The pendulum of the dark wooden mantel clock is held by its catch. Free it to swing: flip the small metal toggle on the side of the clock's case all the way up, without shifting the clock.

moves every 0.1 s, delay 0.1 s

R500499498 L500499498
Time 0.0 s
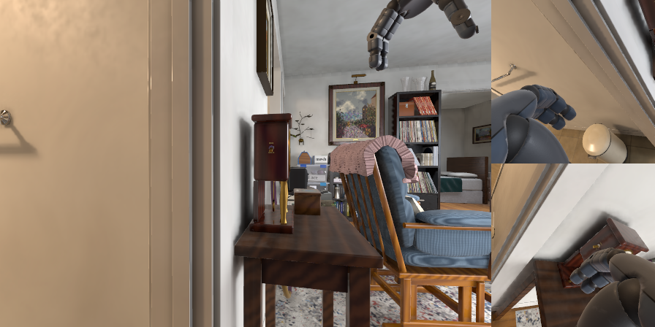C501 R558465333500600500444500583083t517489604i526592607m507592607e626468293 L480450287500600499555499416083t517511604i526408607m507408607e433425222

R499500500502500501500
R497502503505500502500
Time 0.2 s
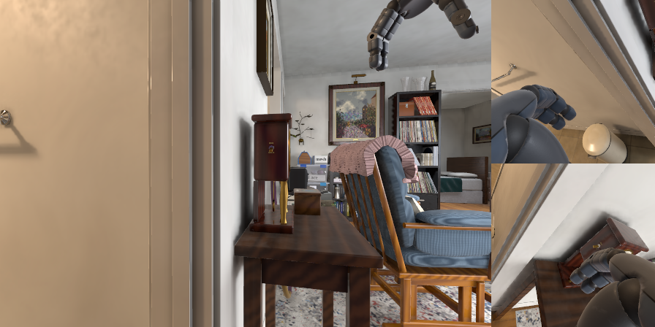C501 R558465333500600500444500583083t517489604i526592607m507592607e626468293 L480450287500600499555499416083t517511604i526408607m507408607e433425222

R494506509509500505500
R491510515514501507500
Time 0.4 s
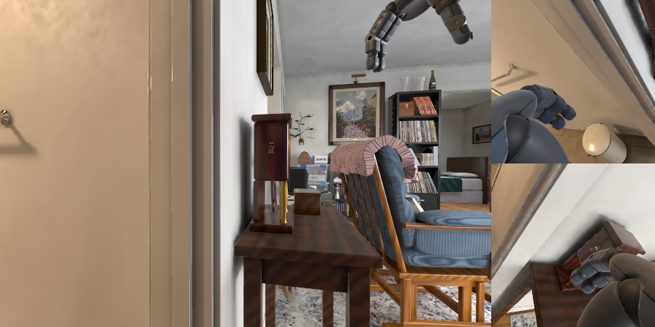C501 R557466334498600505444495583083t517489604i526592607m507592607e626470294 L480450287500600499555499416083t517511604i526408607m507408607e433425222

R488514520516501508500
R487516523517501508500
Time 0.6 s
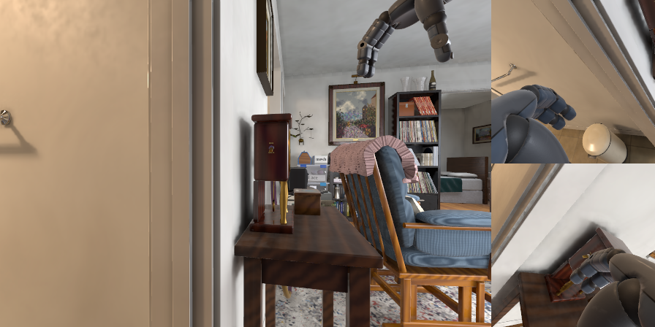C501 R555469338492598516446483582083t517489604i526592607m507592607e626476296 L480450287500600499555499416083t517511604i526408607m507408607e433425222

R485518526517501508500
R483519528517502508500
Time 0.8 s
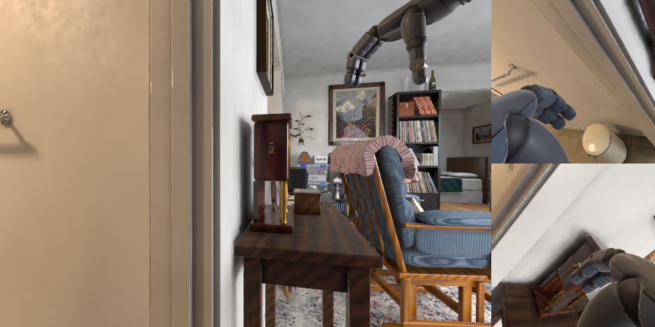C501 R551473344486595528448469579083t517489604i526592607m507592607e625485298 L480450287500600499555499416083t517511604i526408607m507408607e433425222

R482521531518502508500
R481522533518503508500
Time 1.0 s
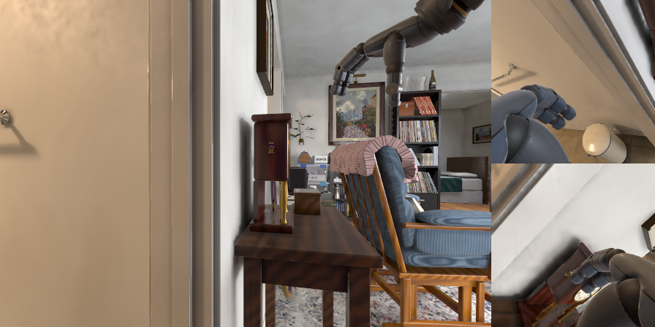C501 R547477351481590539451457576083t517489604i526592607m507592607e623493300 L480450287500600499555499416083t517511604i526408607m507408607e433425222

R481523535517504508500
R480524537517504508500
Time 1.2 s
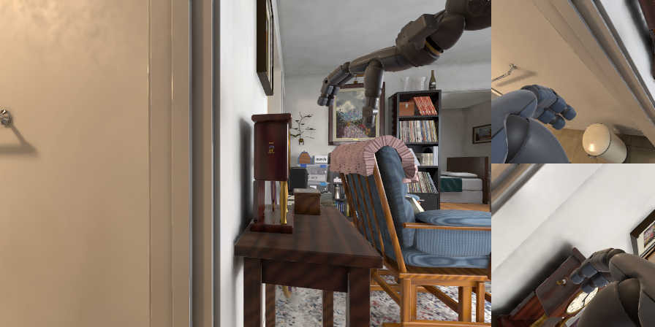C501 R543482359477583551456444570083t517489604i526592607m507592607e621502301 L480450287500600499555499416083t517511604i526408607m507408607e433425222

R480525539518504508500
R479525539518505508500
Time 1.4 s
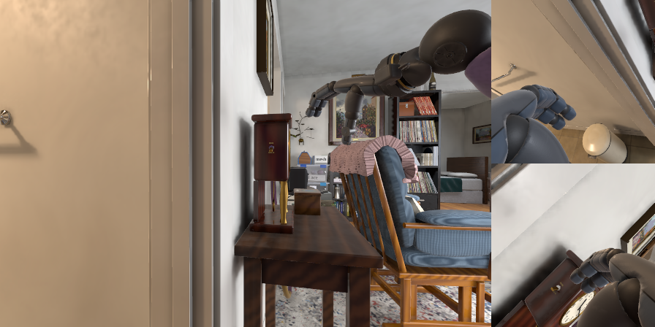C501 R539488367473575561461434564083t517489604i526592607m507592607e619508301 L480450287500600499555499416083t517511604i526408607m507408607e433425222

R479525538517505507500
R478525538517506507500
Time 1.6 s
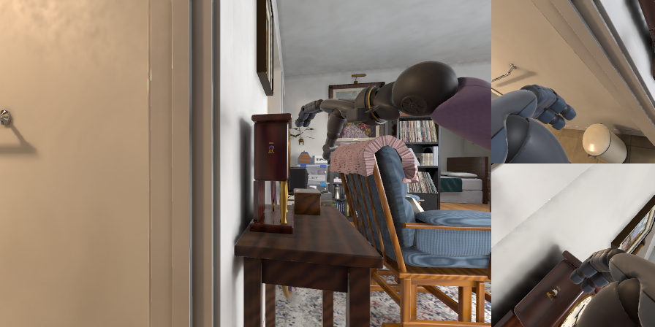C501 R534493376471565571468424556083t517489604i526592607m507592607e615516302 L480450287500600499555499416083t517511604i526408607m507408607e433425222

R478524537517507508500
R479523535517507508500
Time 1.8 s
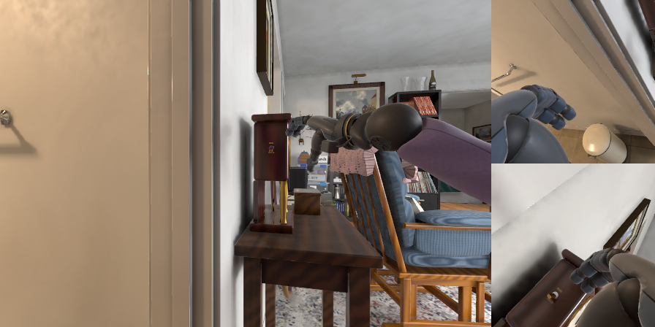C501 R529499384471554579474416548083t517489604i526592607m507592607e606527302 L480450287500600499555499416083t517511604i526408607m507408607e433425222

R481521531517508507500
R484517525515508506500
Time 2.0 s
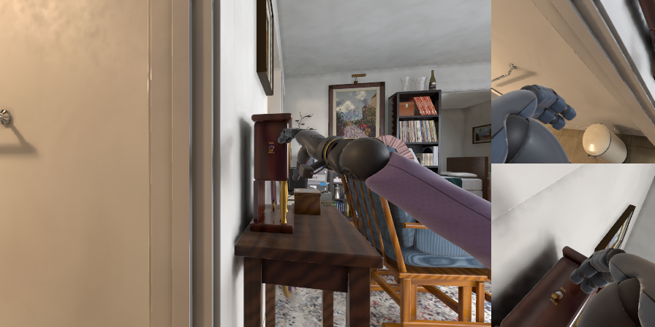C501 R525503392473542587482409538083t517489604i526592607m507592607e593539301 L480450287500600499555499416083t517511604i526408607m507408607e433425222

R486514520514508506500
R490509515513508506500
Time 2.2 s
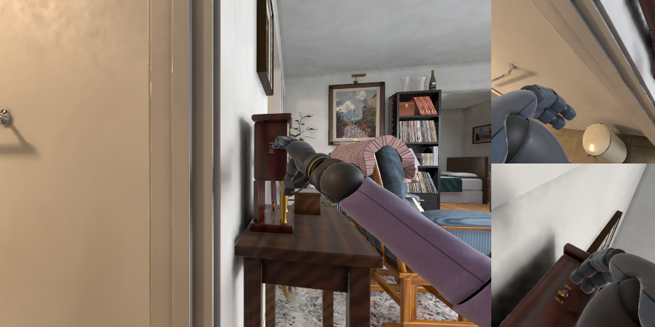C501 R522507398476531592488405529083t517489604i526592607m507592607e578547298 L480450287500600499555499416083t517511604i526408607m507408607e433425222

R491508510510507505500
R494505504506505503500
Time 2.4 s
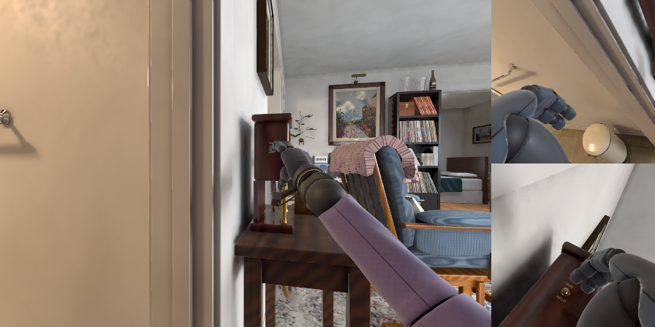C501 R520509401480522596494402521083t517489604i526592607m507592607e561552294 L480450287500600499555499416083t517511604i526408607m507408607e433425222

R496503501503503502500
R500499499502501501500
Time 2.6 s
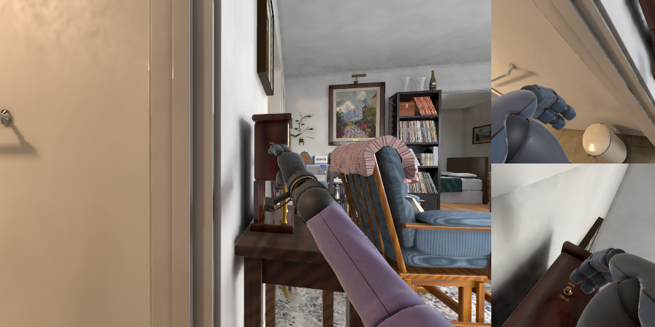C500 R521506399483519597496402518083t517489604i526592607m507592607e549548287 L481445283500600499554499416083t517511604i526408607m507408607e435421219

R500498499
R501498499
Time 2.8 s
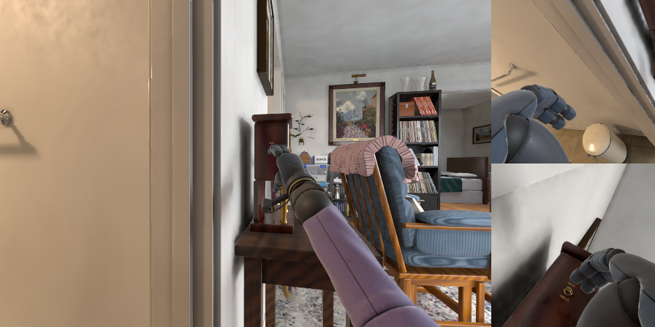C501 R519510402483517597497401517083t517489604i526592607m507592607e544552290 L480450287500600499555499416083t517511604i526408607m507408607e434425222

hold
hold
hold
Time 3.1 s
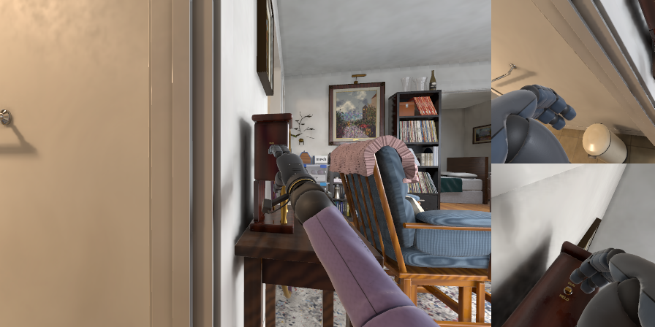C501 R519510402483517597497401517083t517489604i526592607m507592607e544552290 L480450287500600499555499416083t517511604i526408607m507408607e434425222

R501497497
R501496497
hold
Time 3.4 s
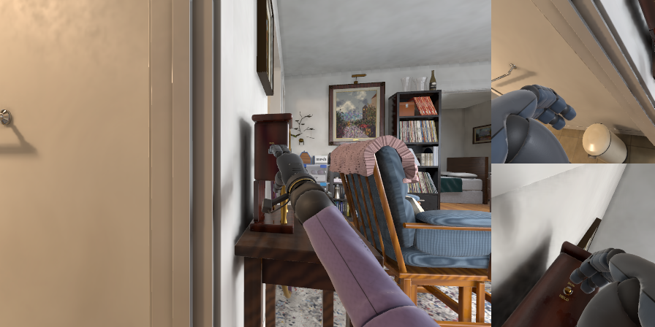C501 R519510402483517597497402517083t517489604i526592607m507592607e544552290 L480450287500600499555499416083t517511604i526408607m507408607e434425222

hold
hold
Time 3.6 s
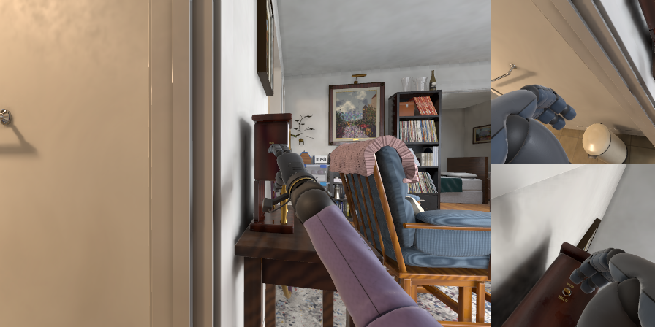C501 R519510402483517597497401517083t517489604i526592607m507592607e545552290 L480450287500600499555499416083t517511604i526408607m507408607e434425222

R499504507
R497509516
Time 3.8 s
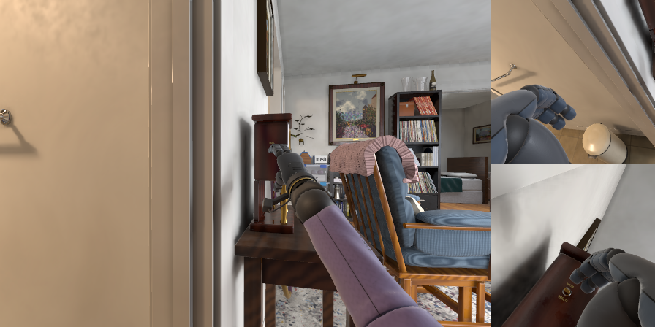C501 R519510402483517597497401517083t517489604i526592607m507592607e545552290 L480450287500600499555499416083t517511604i526408607m507408607e434425222

R494510520
R495505519
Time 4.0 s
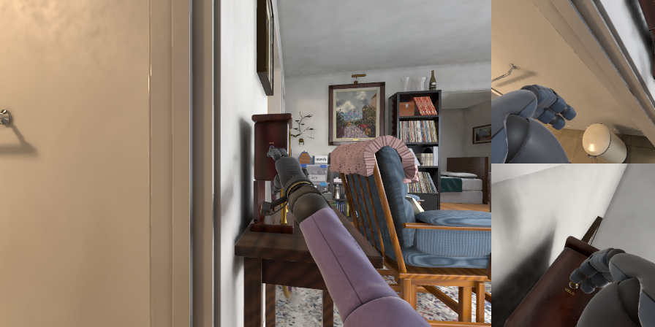C501 R518513407483517597497401517083t517489604i526592607m507592607e540550291 L480450287500600499555499416083t517511604i526408607m507408607e434425222

R497499514
R499494509
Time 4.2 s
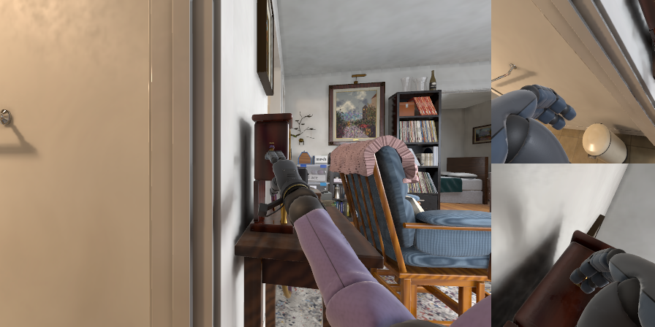C501 R517514411483517597497401517083t517489604i526592607m507592607e536546294 L480450287500600499555499416083t517511604i526408607m507408607e434425222

R500489504
R500486500
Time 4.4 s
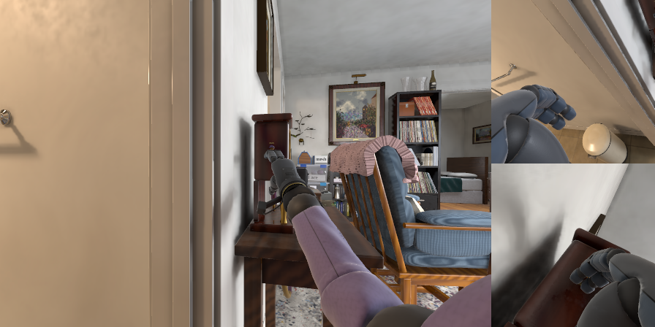C501 R517513413483517597497401517083t517489604i526592607m507592607e535544296 L480450287500600499555499416083t517511604i526408607m507408607e434425222

R500486497
R500485496
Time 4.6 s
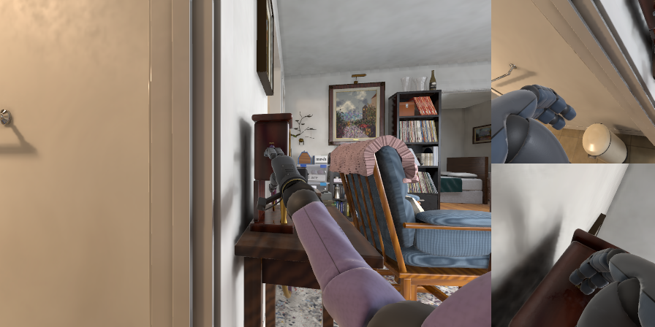C501 R517511413483518597497402517083t517489604i526589607m507589607e536544297 L480450287500600499555499416083t517511604i526408607m507408607e434425222

R499488496m500503499
R499492497
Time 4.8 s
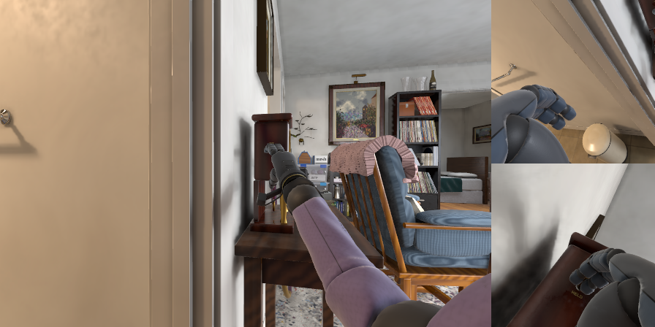C501 R517508412483517597497401517083t517489604i526591607m507591607e537544297 L480449287500600499555499416083t517511604i526408607m507408607e434425222

Rm500501500
hold
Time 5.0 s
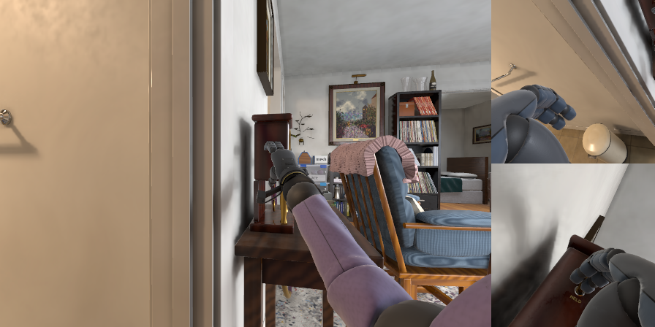C501 R517507412483517597497401517083t517489604i526592606m507592606e538545298 L480450287500600499555499416083t517511604i526408607m507408607e434425222

hold
R502499488
R504501476
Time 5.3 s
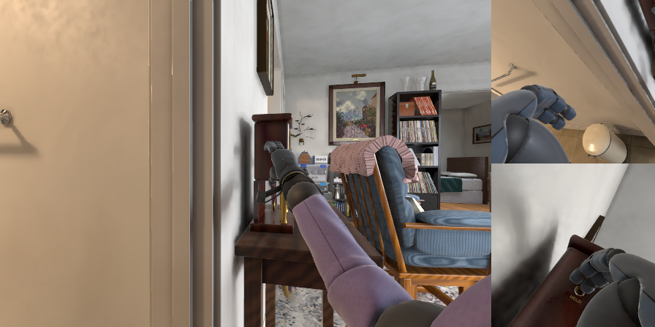C501 R517507412483517597497401517083t517489604i526592607m507592607e538545298 L480450287500600499555499416083t517511604i526408607m507408607e434425222

R506503463
R506503456
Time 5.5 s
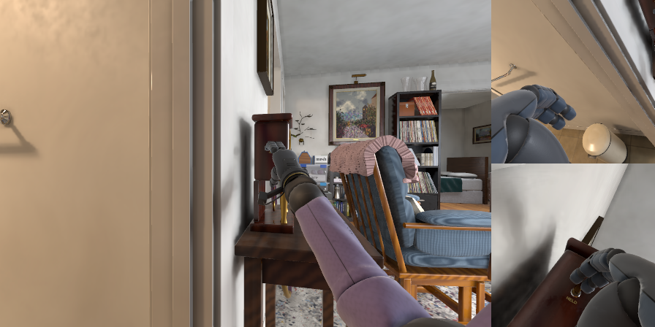C500 R519504404484517597497402517083t517489604i526592607m507592607e543544291 L481445283500600499554499416083t517511604i526408607m507408607e435421218

R506502459
R505501467
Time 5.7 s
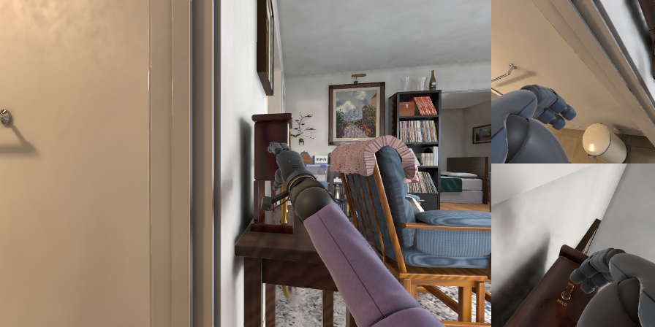C501 R519509401483517597497402517083t517489604i526592607m507592607e547554288 L480450287500600499555499416083t517511604i526408607m507408607e434425222

R502500481
hold
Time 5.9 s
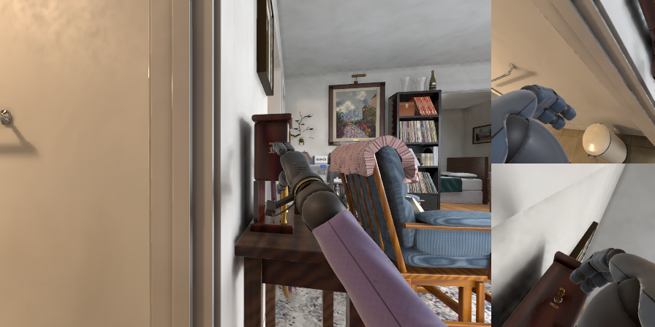C501 R520510391483517597497402517083t517489604i526592607m507592607e550557283 L480450287500600499555499416083t517511604i526408607m507408607e434425222

hold
hold
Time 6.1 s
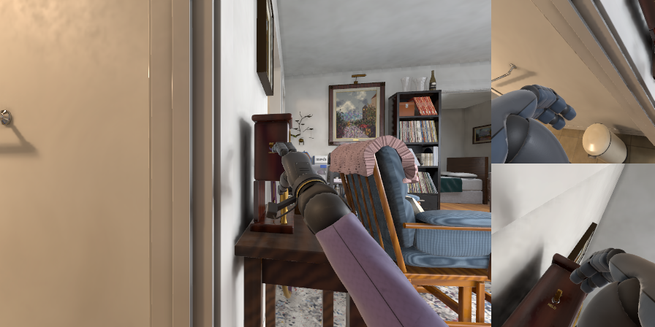C501 R520510390483517597497402517083t517489604i526592607m507592607e550558282 L480450287500600499555499416083t517511604i526408607m507408607e434425222

hold
hold
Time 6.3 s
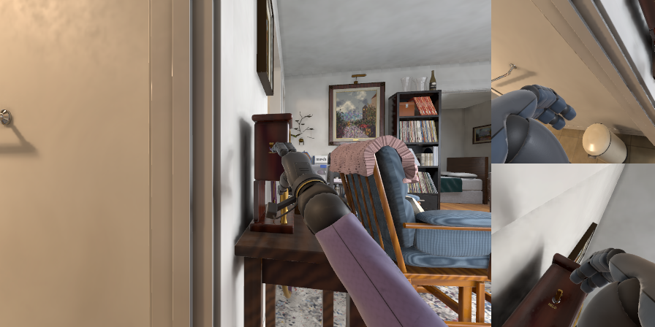C501 R520510390483517597497402517083t517489604i526592607m507592607e550558282 L480450287500600499555499416083t517511604i526408607m507408607e434425222

hold
hold
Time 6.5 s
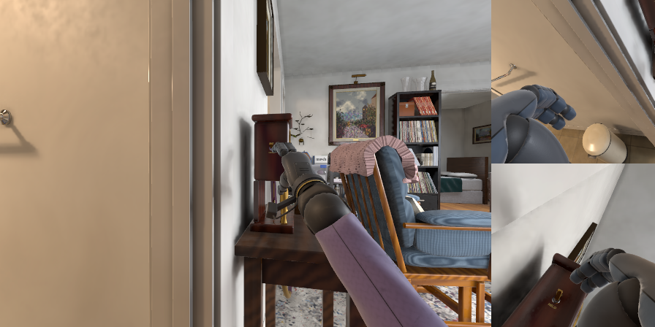C501 R520510390483517597497401517083t517489604i526592607m507592607e550558282 L480450287500600499555499416083t517511604i526408607m507408607e434425222

hold
hold
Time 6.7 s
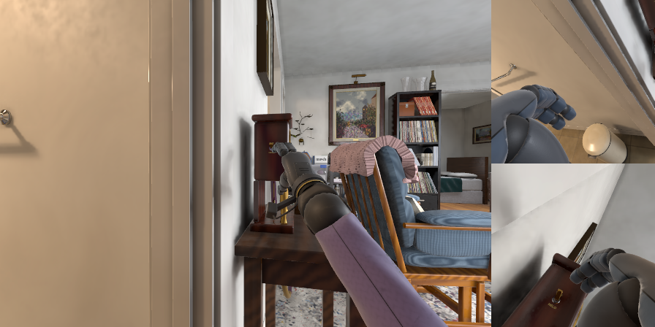C501 R520510390483517597497401517083t517489604i526592607m507592607e550558282 L480450287500600499555499416083t517511604i526408607m507408607e434425222

hold
hold
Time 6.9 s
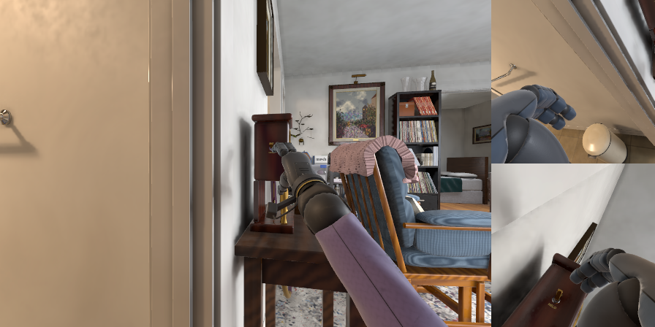C501 R520510390483517597497401517083t517489604i526592607m507592607e550558282 L480450287500600499555499416083t517511604i526408607m507408607e434425222

done
